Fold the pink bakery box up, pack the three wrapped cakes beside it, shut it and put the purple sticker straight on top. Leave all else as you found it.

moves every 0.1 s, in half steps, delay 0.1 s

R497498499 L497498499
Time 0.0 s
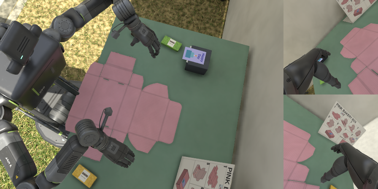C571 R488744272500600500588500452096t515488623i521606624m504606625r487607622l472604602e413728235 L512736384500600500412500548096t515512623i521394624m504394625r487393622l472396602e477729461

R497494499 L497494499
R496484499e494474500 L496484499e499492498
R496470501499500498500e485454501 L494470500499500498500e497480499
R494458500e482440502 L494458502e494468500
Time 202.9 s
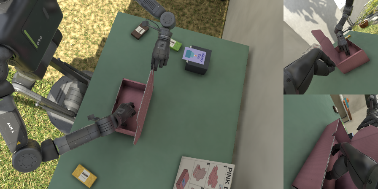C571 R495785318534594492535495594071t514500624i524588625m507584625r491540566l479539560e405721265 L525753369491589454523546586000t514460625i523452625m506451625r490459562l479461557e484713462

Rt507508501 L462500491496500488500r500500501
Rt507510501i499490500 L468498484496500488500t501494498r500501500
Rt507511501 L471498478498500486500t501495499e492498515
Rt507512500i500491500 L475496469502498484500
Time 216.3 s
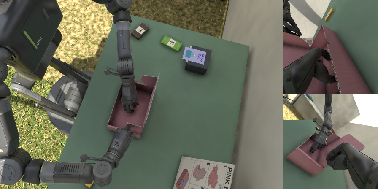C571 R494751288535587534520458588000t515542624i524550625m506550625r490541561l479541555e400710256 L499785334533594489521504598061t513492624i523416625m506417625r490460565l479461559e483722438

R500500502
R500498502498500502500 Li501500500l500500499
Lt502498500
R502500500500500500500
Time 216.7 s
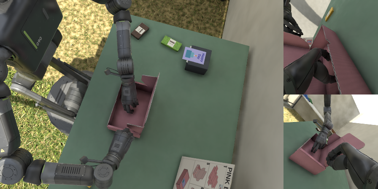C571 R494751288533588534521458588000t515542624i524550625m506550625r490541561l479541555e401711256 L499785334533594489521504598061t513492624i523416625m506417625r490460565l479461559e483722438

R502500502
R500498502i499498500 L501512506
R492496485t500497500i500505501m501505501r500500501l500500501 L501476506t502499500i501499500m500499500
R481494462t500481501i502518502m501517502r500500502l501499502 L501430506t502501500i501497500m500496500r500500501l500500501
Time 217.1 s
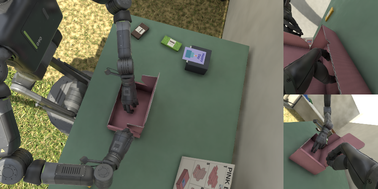C571 R493751288533588534521458588000t515542624i524551626m506550625r490541561l479541555e401711257 L499785334532594489521504598060t514492624i523416625m506417625r490460565l478461558e483722438

R473492451t500473501i501531500m501534502l501498503 L499396510498502500500t500504500i500495500m500495500e531454522
R469492450t500471500i501529499m499526500r500500502l500499504 L495396523500506500500m500495500
R468490458493506507500i498518498m499519498r500500502l500500502 L491416548502508498500
R469490468486514514500i498508499r500500502l500500502 L490440572502508498500m500499500
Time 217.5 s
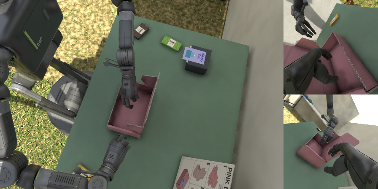C571 R488750277533588534521458588052t515514625i525581627m506581627r490541563l479539558e397708255 L499765337532594488524504597068t515495624i524412625m506411625r490460566l478461559e489714442

R470490476482518519500i499503499m500504499r500500502 L491462596500508500500t500501500
R470490476483518521500 L493474608500510500500
R470490474483518523500r500499501e473456482 L505482610500508500500
R470490472483520523500 L521488608502508500500
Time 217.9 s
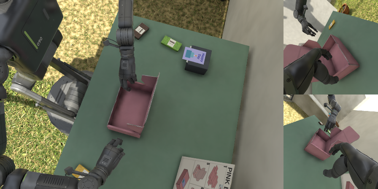C571 R481749270523595519538473589063t515508625i524585625m506586625r490541565l479539560e390701251 L498758358533594486530504595070t515496624i524411625m506411625r490460566l478461559e488706461

R472492472485518520500 L537494604502508500500
R472492472487518522500 L549496604502508500500
R472492474487518522500 L557498601502508500500
R472490474487518522500 L559500603500508498500
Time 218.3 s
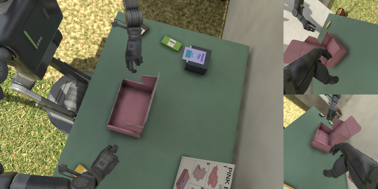C571 R475748263509599506553490584063t515508625i524585625m506586625r490540566l479539560e385694248 L506756380532593486535502594070t515496624i524411625m506411625r490460566l478461559e482695480

R481492482490512516500 L560500599500510498500
R491496493 L562504596502510500500
L567508590502508500500
R500500502500500500500 L572514583500508498500e495500505
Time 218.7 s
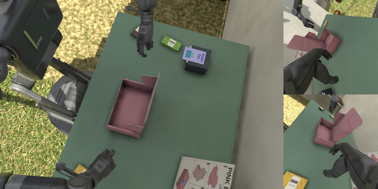C571 R471747260500600500559500580063t515508625i524585625m506586625r490540566l479539560e384690247 L520757401532593484541502591070t515496624i524411625m506411625r490460566l478461559e475690490

L581520573500508498500e509506489
L588526566502508498500e522516473
L591532558502508498500
L593534556502508498500
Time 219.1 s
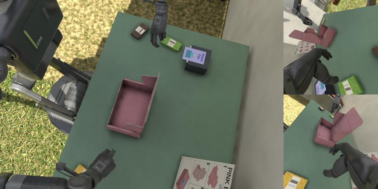C571 R471747260500600500560500580063t515508625i524585625m506586625r490540566l479539560e384690247 L537762416532593482546501589070t515496624i524411625m506411625r490460566l478461559e476692488

L573544544502508498500
L551552531502508498500
L525540517
L509516507502502498500
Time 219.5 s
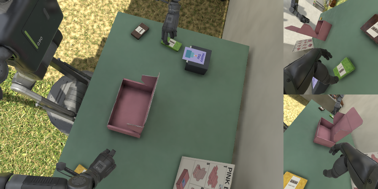C571 R471747260500600500560500580063t515508625i524585625m506586625r490540566l479539560e384690247 L552772424531593480552501586070t515496624i524411625m506411625r490460566l478461559e483699476

hold
hold
L498498502
hold
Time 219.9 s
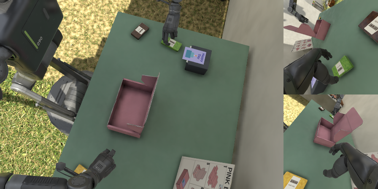C571 R471747260500600500560500580063t515508625i524585625m506586625r490540566l479539560e384690247 L552773425532593480552500585070t515496624i524411625m506411625r490460566l478461559e484700474

hold
L500498502
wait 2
L497516505500498500500
L497536506
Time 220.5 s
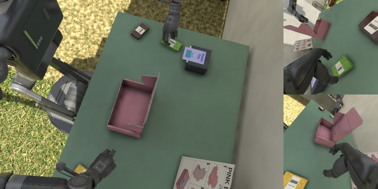C571 R471747260500600500560500580063t515508625i524585625m506586625r490540566l479539560e384690247 L552773425532593480552500585070t515496624i524411625m506411625r490460566l478461559e484700474

L497544505
L498540502
L498532500
L498524500
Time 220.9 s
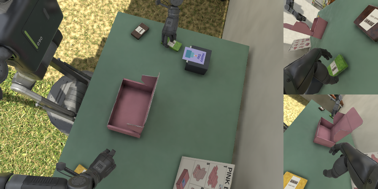C571 R471747260500600500560500580063t515508625i524585625m506586625r490540566l479539560e384690247 L552781426532593481551500586070t515496624i524411625m506411625r490460566l478461559e485705470

L498514500
L498506500
hold
L500498502
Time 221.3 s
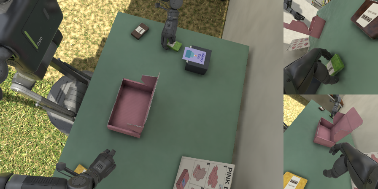C571 R471747260500600500560500580063t515508625i524585625m506586625r490540566l479539560e384690247 L552785425532593481551500586070t515496624i524411625m506411625r490460566l478461559e485707467

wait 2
Lt500496500i500505500m500503500
Lt500494500i500507500m500505500
Lt500494500m500505500
Lt500495500i500506500m500505500
